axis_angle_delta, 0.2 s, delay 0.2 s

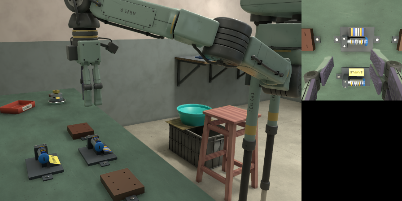R 753 -325 986, 0 0 -100, 32 95 0, 60. Camera 1151 274 1158, -71 -66 -25, -68 73 0

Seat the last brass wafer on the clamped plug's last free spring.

done
